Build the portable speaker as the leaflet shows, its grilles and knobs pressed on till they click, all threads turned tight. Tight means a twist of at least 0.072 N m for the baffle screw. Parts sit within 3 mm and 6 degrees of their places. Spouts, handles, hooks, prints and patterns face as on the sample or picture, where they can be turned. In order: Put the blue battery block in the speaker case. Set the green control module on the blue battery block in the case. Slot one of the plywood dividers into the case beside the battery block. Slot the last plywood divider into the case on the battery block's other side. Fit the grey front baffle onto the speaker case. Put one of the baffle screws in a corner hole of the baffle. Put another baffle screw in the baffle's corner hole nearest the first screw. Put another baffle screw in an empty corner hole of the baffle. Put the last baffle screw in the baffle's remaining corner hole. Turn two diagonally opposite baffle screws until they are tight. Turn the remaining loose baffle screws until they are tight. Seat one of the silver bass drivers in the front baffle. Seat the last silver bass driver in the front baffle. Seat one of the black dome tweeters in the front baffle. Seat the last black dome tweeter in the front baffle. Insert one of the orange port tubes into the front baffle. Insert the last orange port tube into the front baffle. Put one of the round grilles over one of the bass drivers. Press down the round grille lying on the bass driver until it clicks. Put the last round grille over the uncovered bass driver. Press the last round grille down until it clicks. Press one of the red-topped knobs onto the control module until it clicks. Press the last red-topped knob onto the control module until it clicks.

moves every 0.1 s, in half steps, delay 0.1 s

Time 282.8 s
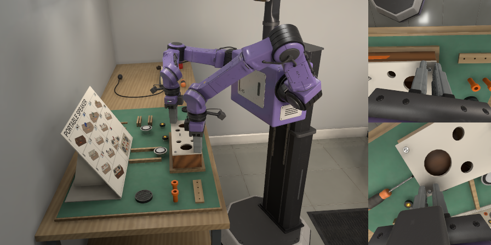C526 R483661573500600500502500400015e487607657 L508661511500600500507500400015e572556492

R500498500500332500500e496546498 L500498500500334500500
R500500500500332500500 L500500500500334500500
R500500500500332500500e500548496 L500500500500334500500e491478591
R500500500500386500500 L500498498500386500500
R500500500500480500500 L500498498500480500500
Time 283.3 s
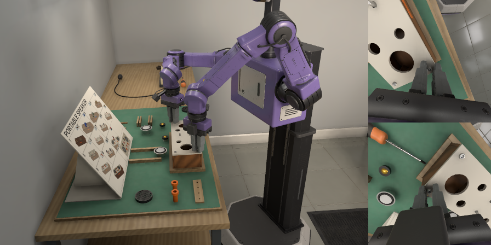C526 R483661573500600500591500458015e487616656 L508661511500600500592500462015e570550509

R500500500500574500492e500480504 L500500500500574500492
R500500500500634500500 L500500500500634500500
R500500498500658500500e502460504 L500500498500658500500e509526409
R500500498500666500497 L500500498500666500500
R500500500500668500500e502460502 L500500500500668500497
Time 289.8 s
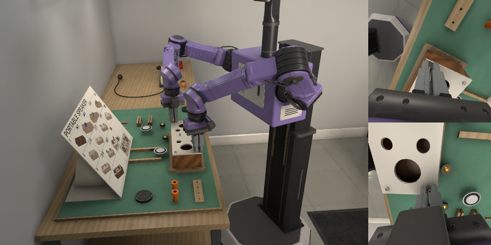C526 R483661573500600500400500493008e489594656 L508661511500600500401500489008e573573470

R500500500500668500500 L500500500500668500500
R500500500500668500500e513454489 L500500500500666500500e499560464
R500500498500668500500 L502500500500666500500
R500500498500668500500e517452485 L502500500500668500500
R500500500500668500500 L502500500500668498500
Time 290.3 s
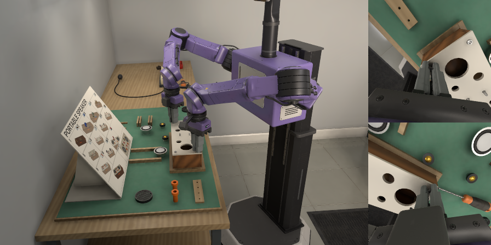C526 R483661573500600500450500587008e492584653 L507661511500600500446500584008e574584463

R500500500498668500500e523448482 L502500500500668498500
R500500500500668500500e524444478 L502500500500668498500
R500500500500652500500 L502500500502652500500
R500500500500570500500e511478489 L502500500500568500500e499524492
R500500498500472502510e494512506 L502500498500472500507
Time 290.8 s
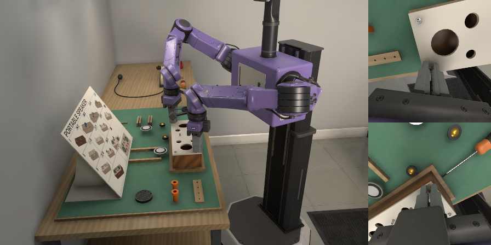C526 R483661573500600500553500585008e496574650 L507661511500600500549500587008e573592460

R500500498500392502507 L502500498500390498500
R500500500500352500500e476554522 L500500500500350500500
R500500502500338500500 L500500500500336500500
R500500502500334500500e478560522 L500500502500334500500e501452520
R500498500500332500500 L500498500500332500500
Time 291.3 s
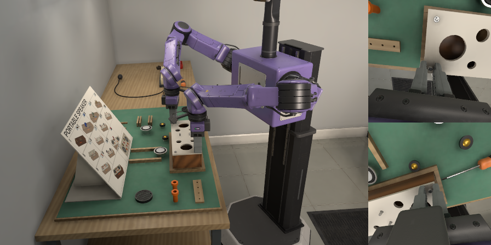C526 R483661573500600500486500599015e492583653 L508661511500600500481500598015e574585463

R500498500500332500500e481556515 L500498500500332500500
R500500500500332500500 L500498500500332500500e500446530
R500500500500332500500 L500500500500332500500
R500500500500332500500e487552509 L500500500500332500500
R500500500500332502500 L500500500500332500500e499442544
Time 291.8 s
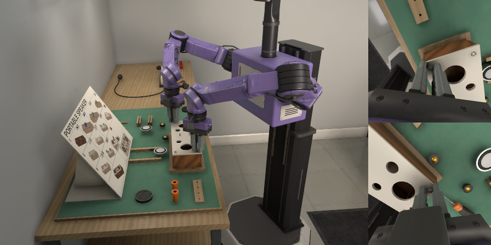C526 R483661573500600500405500531015e489593656 L508661511500600500403500526015e573575469

R500500500500332502500 L500498500500332500500
R500500500500332500500 L500498500500332500500e498442554
R500500500500332500500 L500498500500332500500
R500500500500332500500e494542506 L500498498500332500500
R500500500500332500500 L500500498500332500500
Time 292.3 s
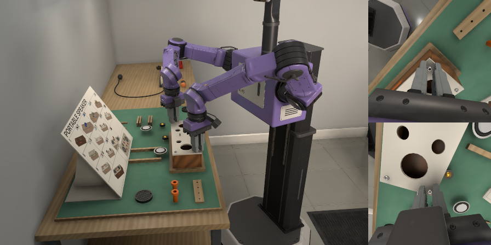C526 R483661573500600500431500428015e488601657 L508661511500600500434500424015e573563480

R500500502500332500500e494548502 L500498500500332500500e494446579
R500500502500332500500 L500498500500332500500
R500500500500332500500e496548502 L500498500500332500500
R500500500500332502500 L500500498500334500500
R500500500500340502500e498546498 L500500498500342500500e490468587
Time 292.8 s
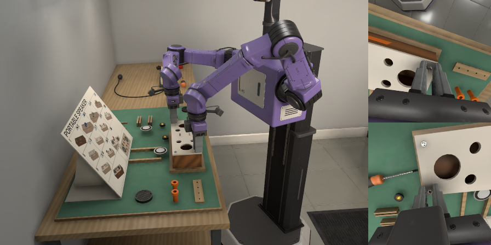C526 R483661573500600500535500406015e487610657 L508661511500600500539500408015e572553496

R500500500500382500500 L500500498500382500500
R500500500500430500500
hold
hold
L500500500500498500500
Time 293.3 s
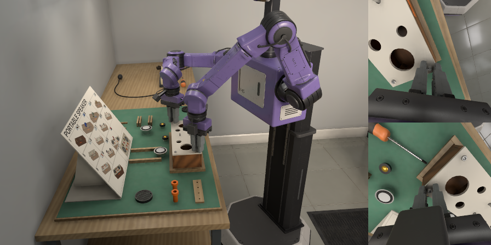C526 R483661573500600500583500445015e487614656 L507661511500600500586500449015e571551504

hold
hold
R500500500500550500492 L500500500500550500492
R500500500500600500500e500474502 L502500500500600500500e506518441
R500500500500644500500 L502500500500644500500
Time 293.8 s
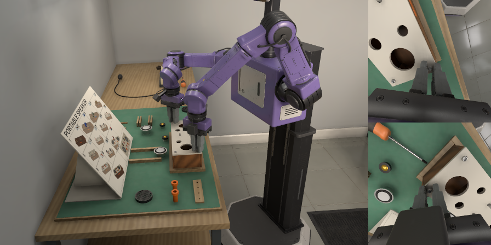C526 R483661573500600500578500437008e487613656 L507661511500600500581500441008e571552501

R500500500500660500497e502460504 L502500500500660500497e509540407
R500500500500666500500 L502500500500666500500
R500500500500668500500e504456500 L502500500500668500500
R500500500500668500500 L502500500500668500500
R500500500500668500500e504460498 L502500500500668498500e504562417
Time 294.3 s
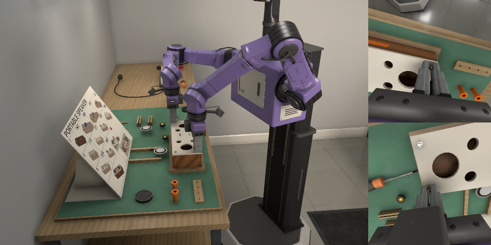C526 R483661573500600500484500401008e487604657 L507661511500600499489499401008e573560485

R500500500500668500500 L502500500500668498500
R500500498500668500500e506460496 L500500500502668498500
R500500498500668500500 L500500500502670498500
R500500498500668500500e508456493 L500500500502668500500e504566444
R500500498500668500500 L500500500502668500500
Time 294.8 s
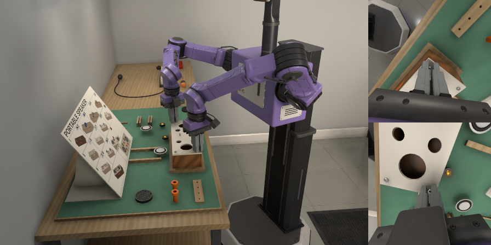C526 R483661573500600500404500471008e489596656 L507661511500600499406500467008e573571472

R500500498500668500500e511454491 L500500498502668500500
R500500498500668500500 L500500498500668500500
R500500498500668500500e513454489 L500500498500668500500e501560464
R500500498500668500500 L500500498500668500500
R500500498500668500500e517450487 L500500498502668500500
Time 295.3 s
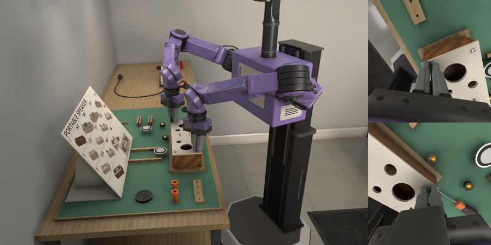C526 R483661573500600500441500581008e491586654 L508661511500600499437500578008e573583464

R500500498500668500500e519450485 L500500498500668500500
R500500498500668500500 L500500500500668500500
R500500498500668500500e524446478 L500500500500668500500
R500500498500652500500 L500500500500652500500
R500500498500570502500e509478491 L500500500500568500500e499522492
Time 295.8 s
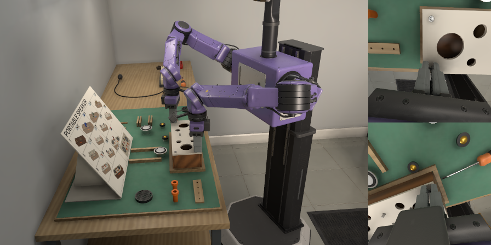C526 R483661573500600500536500593008e495576650 L508661511500600499532501595008e573592461

R500500500500472502507 L500500500500472500507
R500500500500390500500e479540520 L500500500502390500500
R500500500500350500500 L500500500502352500500
R500500500500336500500e476560524 L500500500500338500500e501456516
R500500500500334500500 L500498500500334500500
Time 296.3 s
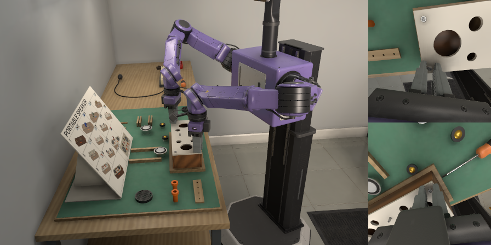C526 R483661573500600500508500600015e493581652 L508661511500600500503500600015e574588462

R500500500500332500500e479560520 L500498500500332500500
R500500500500332500500 L500498500500332500500
R500500500500332500500e485554515 L500500500500332500500e500446530
R500500500500332500500 L500500500500332500500
R500500500500332500500e489550511 L500500500500332500500e499446536
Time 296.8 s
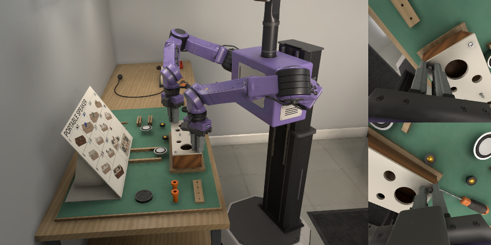C526 R483661573500600500414500551015e490591655 L507661511500600500412500547015e574578467

R498500500500332500500 L502498500500332500500
R498500500500332500500e491548509 L502498498500332500500
R500500500500332502500 L500498498500332500500
R500500502500332502500e492548505 L500500500500332500500e496442558
R502500502500332502500 L500498500500332500500
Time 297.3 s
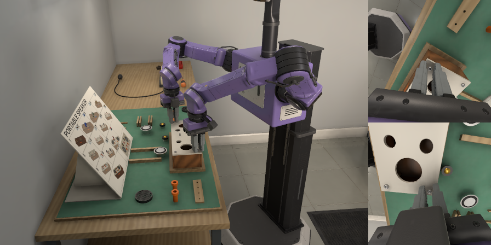C526 R483661573500600500417500445015e488600656 L508661511500600500419500441015e573566477

R500500502500332500500e494546502 L500500500500332500500
R500500500500332500500e494550498 L500500500500332500500
R500500500500332500500 L500498498500332500500e492448583
R500500500500332500500 L500498498500332500500
R500500500500332500500 L500498498500332500500
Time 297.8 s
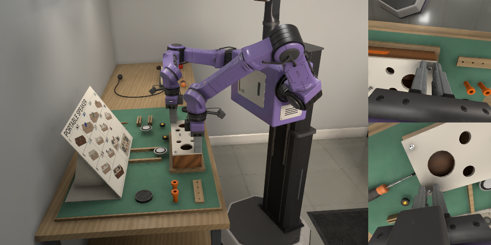C526 R483661573500600500513500401015e487609657 L508661511500600500518500402015e572555492

R500498500500348500500e500536498 L500498500500348500500e494470583
R500500500500432500500 L500498500500432500500
R500500500500528500492e500496500 L500500500500528500492
R500500498500610500500 L500500500500610500500
R500500498500650500500e502462502 L500502498500650500500e508538415
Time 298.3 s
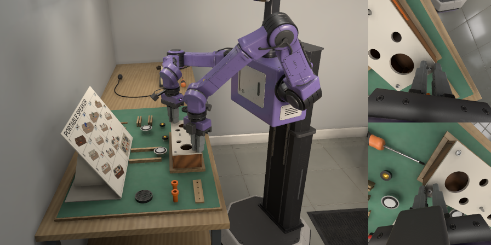C526 R483661573500600500556500417008e487611657 L508661511500600500560500420008e571553497

R500500498500664500500 L500502498500664500497
R500500498500668500500e504456500 L500502498502666500500
R500500500500668500497 L500502500502668500500
R500500500500668500500e504458498 L500502500502668500500e504562417
R500500500500668500500 L500502500500668500500
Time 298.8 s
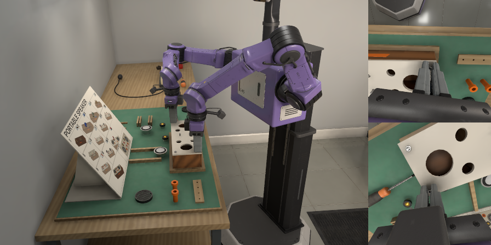C526 R483661573500600500462500407008e488603657 L508661511500600500467500406007e573562481

R500500500500668500500e506458496 L500502500500668500500e501564432
R500500500500668500500 L500502500500668500500
R500500500500668500500e508460493 L500502500502668500500
R500500500500668500500 L500502500502668500500
R500500500500668500500e511456491 L500502500502668498500e501564456
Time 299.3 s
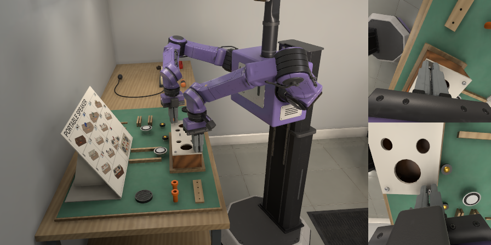C526 R483661573500600500400500493008e489594656 L508661511500600500401500488007e573574470

R500500500500668500500 L500502500500668500500
R502500500500668500500e513452489 L500502500500668500500
R502500500500668500500 L502502500500668500500
R502500500500668500500e517450487 L502502500500668500500e500556474
R502500500498668500500 L502502500500668500500
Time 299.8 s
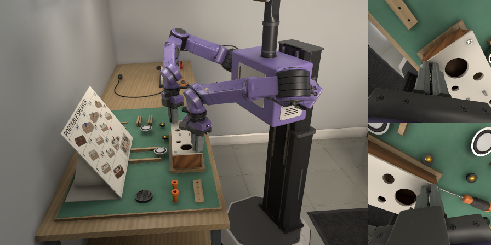C526 R483661573500600500450500587008e492584654 L507661511500600500446500584007e574584463

R502500500498668500500e521448482 L502502500500668500500e499558480
R502500500498668500500 L502502500500668498500
R502500500500660498500e524448476 L502502500500660498500
R502500500500618498500 L502502498500618498500
R502500498500570500500 L502502498502570500500
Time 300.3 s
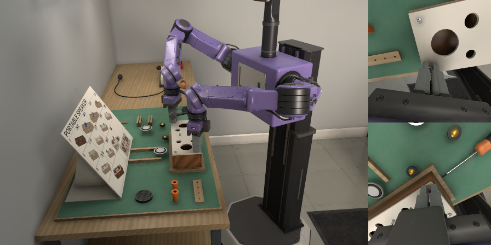C526 R483661573500600500555500584008e496574650 L507661511500600499550501586007e573594460

hold
hold
R502500498500502500500
hold
L500500498500500500500
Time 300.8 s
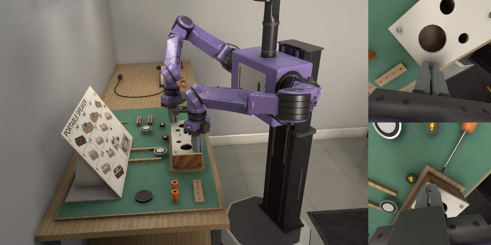C526 R483661573500600500571500570008e497573649 L507661511500600500568500574007e574595460

hold
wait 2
R500500498500448500507 L502500498500448498508
R500500498500398500500e481538519 L502500498500398498500
R500500498500356500500 L502502500500354498500
R500498500500340500500e472560526 L500500502498338500500e499456516
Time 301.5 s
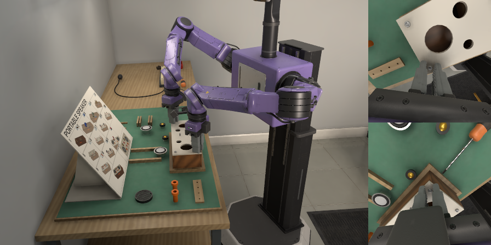C526 R484661573500600500539500592015e495577651 L508661510500600501535499594015e574592461

R498498502500334500500 L500500502498334500500
R500500502500334500500e478558522 L500498500498334500500
R500500500500332500500 L500500500500332500500
R500500500500332500500e483556515 L500500498500332500500e502448526
R498500500500332502500 L500500500500332500500
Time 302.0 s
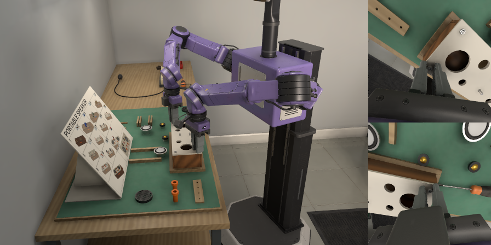C526 R483661573500600500435500576015e491587654 L508661511500600500432500573015e573582465

R498500502500332502500e485554511 L500498500500332500500e500446532
R500500500500332502500 L500498500500332500500
R500500500502332500500e488550507 L500498500500332500500e499442542
R500500500502332500500 L500500500500332500500
R500500500500332500500e490548505 L500500500500332500500e498442552
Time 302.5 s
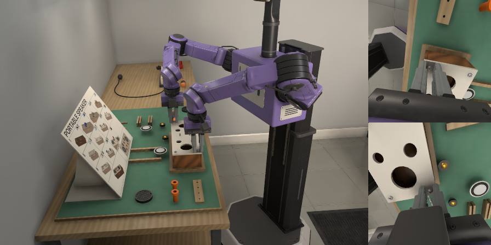C526 R483661573500600500403500475015e488597656 L508661511500600500404500471015e573571472

R500500500500332500500 L500500500500332500500
R500500500500332500500e492550503 L500498500500332500500
R500500502500332502500 L502498498500332500500
R500500502500332500500 L500498498500332500500e494446577
R500500500500332500500 L500498498500332500500
